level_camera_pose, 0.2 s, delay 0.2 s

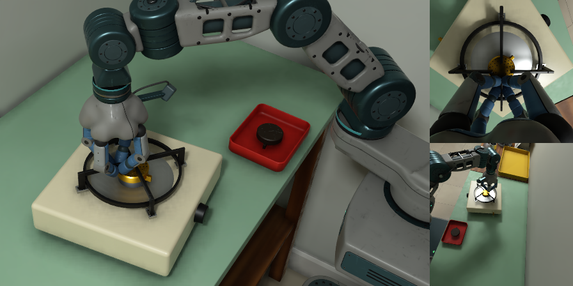R -93 788 789, 4 100 1, -34 2 -94, 7, tips 0 -13 156, 13 0 157, 0 13 156, -13 0 156. Camera 912, 7 67 74, 99 -10 0
R477697447504600501466502406007t500500500i500500500m500500500r500500500

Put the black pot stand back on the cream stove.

R477697447504600501466502406015t500496500i504500500m500504500r495500500
